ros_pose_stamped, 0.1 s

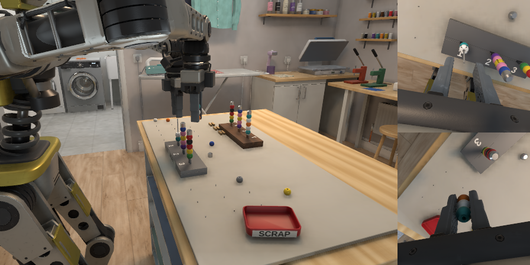R 432 -136 1017, 0 0 -100, 45 89 0, 17. L 414 84 969, 0 0 -100, 17 -98 0, 30. Base. Camera 285 -800 1213, 21 92 -33, 97 -23 0
right_pose: {position: {x: 0.4317, y: -0.1358, z: 1.0172}, orientation: {x: -0.233, y: -0.972, z: 0.002, w: 0.001}}
right_gripper: {position: 0.0175}
left_pose: {position: {x: 0.4145, y: 0.0845, z: 0.9686}, orientation: {x: 0.996, y: 0.087, z: 0.000, w: 0.000}}
left_gripper: {position: 0.0300}
base: {forward: 0.0000, left: 0.0000, turn_left: 0.000}

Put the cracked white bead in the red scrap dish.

right_pose: {position: {x: 0.4318, y: -0.1356, z: 1.0172}, orientation: {x: -0.233, y: -0.972, z: 0.001, w: 0.001}}
right_gripper: {position: 0.0000}
left_pose: {position: {x: 0.4145, y: 0.0845, z: 0.9406}, orientation: {x: 0.996, y: 0.087, z: -0.001, w: 0.001}}
